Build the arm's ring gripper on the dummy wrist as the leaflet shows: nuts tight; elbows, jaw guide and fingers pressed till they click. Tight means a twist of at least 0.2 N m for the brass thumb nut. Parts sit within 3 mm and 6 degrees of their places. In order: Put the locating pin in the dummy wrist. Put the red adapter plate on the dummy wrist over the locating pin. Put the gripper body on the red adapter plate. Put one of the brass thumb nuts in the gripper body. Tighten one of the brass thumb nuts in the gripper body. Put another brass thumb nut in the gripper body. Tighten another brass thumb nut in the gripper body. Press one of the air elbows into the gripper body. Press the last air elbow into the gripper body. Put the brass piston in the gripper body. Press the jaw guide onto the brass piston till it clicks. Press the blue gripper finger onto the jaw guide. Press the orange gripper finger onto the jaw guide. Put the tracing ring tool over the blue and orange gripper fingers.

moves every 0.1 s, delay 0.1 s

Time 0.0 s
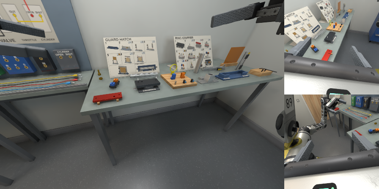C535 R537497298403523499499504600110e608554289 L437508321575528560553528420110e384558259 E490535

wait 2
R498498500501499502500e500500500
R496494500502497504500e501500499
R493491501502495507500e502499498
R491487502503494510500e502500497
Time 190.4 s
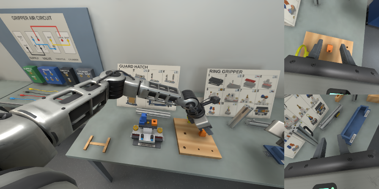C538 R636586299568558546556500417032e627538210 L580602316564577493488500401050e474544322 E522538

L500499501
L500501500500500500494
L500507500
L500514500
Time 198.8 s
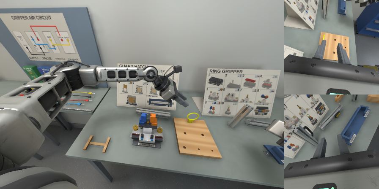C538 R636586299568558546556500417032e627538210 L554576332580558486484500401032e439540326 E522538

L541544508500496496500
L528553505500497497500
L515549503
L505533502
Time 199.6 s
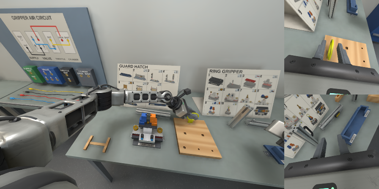C538 R636586299568558546556500417032e627538210 L574603336584553490488500401032e459560322 E522538

hold
L499508500
L499515500
L500517500
L501516500
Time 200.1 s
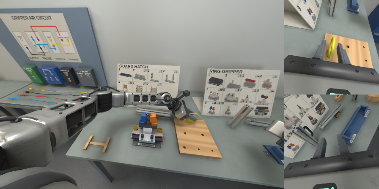C538 R636586299568558546556500417032e627538210 L573608336584553490488500401032e460563320 E522538

L500514500
L500512500500501500500
L500507500
hold
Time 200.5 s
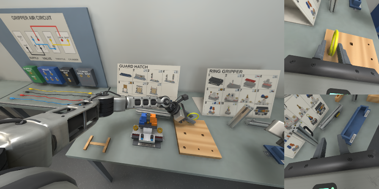C538 R636586299568558546556500417032e627538210 L573613336584553489488500401032e461567318 E522538

hold
L500500500500500500468
hold
hold
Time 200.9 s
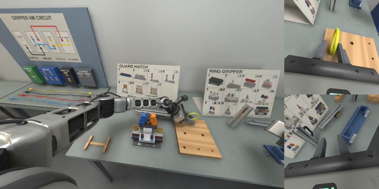C538 R636586299568558546556500417032e627538210 L573614336584553489488500401018e461567318 E522538

hold
hold
hold
L500491500
L500480500
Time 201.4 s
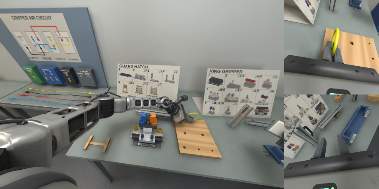C538 R636586299568558546556500417032e627538210 L573612336584553489488500401005e461566319 E522538

L497469500
L493460498500502500500
L481453494500505500500
L469451489500507500500
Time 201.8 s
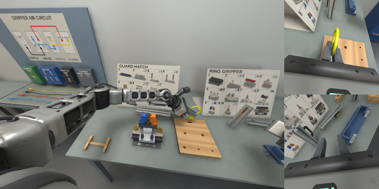C538 R636586299568558546556500417032e627538210 L571598335584553488486500401005e457559322 E522538

L460453487500507499500
L457455486499507499500e456477502
L456456486499505500500
L455457486499503500500
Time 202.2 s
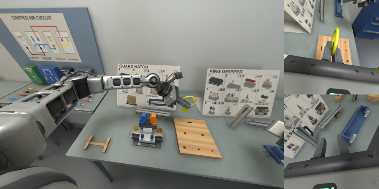C538 R636586299568558546556500417032e627538210 L554578330583552480477500403005e440548325 E522538

L453461486
L450465486500499499500
L447473485500496500500
L444484483500494500500
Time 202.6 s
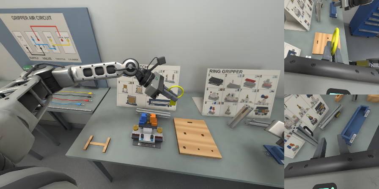C538 R636586299568558546556500417032e627538210 L532562324584552481478500402005e419540320 E522538

L445502483500493501500
L451517486499493501500
L471522492499496501500
L490520497
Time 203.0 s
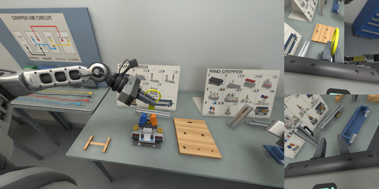C538 R636586299568558546556500417032e627538210 L511564317584553490488500401005e396537305 E522538

L499514500
L500507501
L499503500
L500501500500499500500
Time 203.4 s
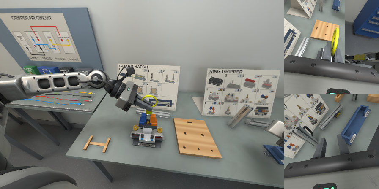C538 R636586299568558546556500417032e627538210 L510569317584553490488500401005e394538302 E522538

hold
hold
L500503500
L500506500501500500500
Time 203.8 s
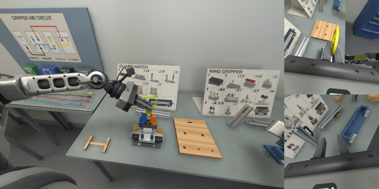C538 R636586299568558546556500417032e627538210 L510569317584553490489500401005e394538302 E522538

L500508500
L500507500
L500504500
hold
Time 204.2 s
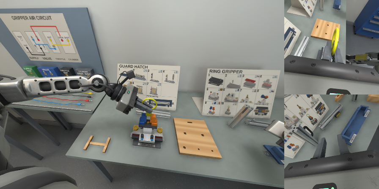C538 R636586299568558546556500417032e627538210 L510572317584553491489501401005e394539302 E522538

hold
L500506500
L500512500
L500514500
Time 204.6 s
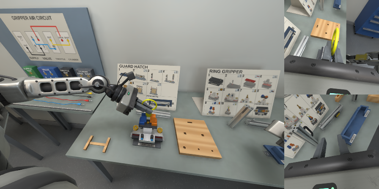C538 R636586299568558546556500417032e627538210 L510574317584553491489500401005e394540302 E522538

L500512500
L500506500
hold
L500501500
L500500500
L500499500
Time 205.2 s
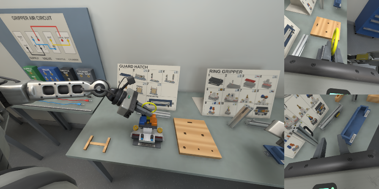C538 R636586299568558546556500417032e627538210 L510577317584553491489501401005e394541302 E522538

hold
hold
hold
L500500500500500500535
hold
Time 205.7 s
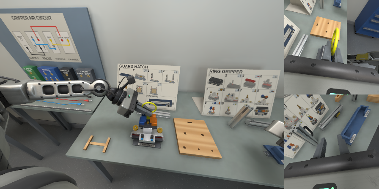C538 R636586299568558546556500417032e627538210 L510577317584553491489501401010e394541302 E522538

hold
hold
L494497501
L485490502
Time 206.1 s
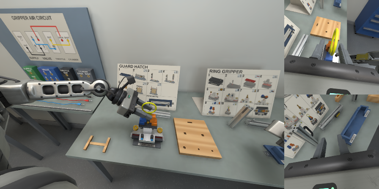C538 R636586299568558546556500417032e627538210 L510577317584553491489501401040e394541302 E522538

L478482502
L477475502500501501500
L479469502500501502500
L481463503500500502500
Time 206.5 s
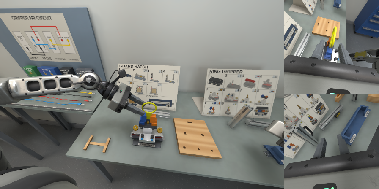C538 R636586299568558546556500417032e627538210 L501570318584554491489500401040e389537295 E522538

L481461502500500503500
L481461502500500503500
L485469502
L493485501
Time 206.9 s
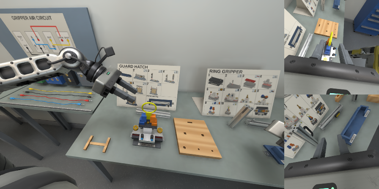C538 R636586299568558546556500417032e627538210 L493553319582557491489500401040e385533290 E522538

hold
hold
hold
hold
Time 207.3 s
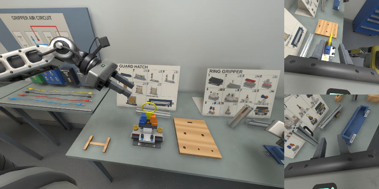C538 R636586299568558546556500417032e627538210 L491549319582557491489500401040e385533289 E522538

hold
hold
hold
hold
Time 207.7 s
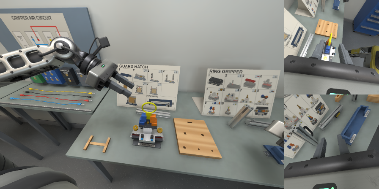C538 R636586299568558546556500417032e627538210 L491549319582557491489500401040e385533289 E522538

hold
hold
hold
hold
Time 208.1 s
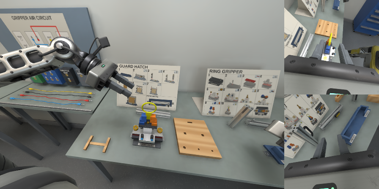C538 R636586299568558546556500417032e627538210 L491549319582557491489500401040e385533289 E522538

done
